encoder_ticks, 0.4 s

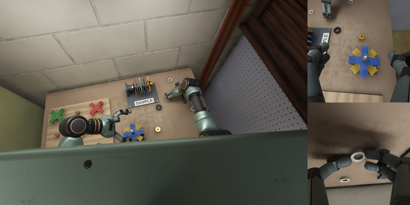R joints 12 -3 64 14 -59 -119, 535 -153 -6, 30 26 -92, -42 90 12, 21, tips 0 -21 129, 12 18 131, -12 17 130. L joints -31 4 131 44 -87 14, 285 94 186, 16 -66 -74, -98 -17 -7, 114, tips 0 66 146, 12 -64 147, -12 -65 146. Torso joints 882. Base. Head -4 66. Camera 110 -4 809, 41 -3 -91, -7 -100 0
2182,2015,2782,2210,1377,693,21,0,-21,129,12,18,131,-12,17,130,1696,2098,3543,2553,1063,2203,114,0,66,146,12,-64,147,-12,-65,146,882,0,0,2048,2003,2793

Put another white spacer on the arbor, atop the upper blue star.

2171,2015,2823,2206,1348,698,17,0,-19,128,12,15,130,-12,15,129,1856,2142,3461,2566,1085,2341,114,0,66,146,12,-65,147,-12,-65,146,881,0,0,2048,2004,2793
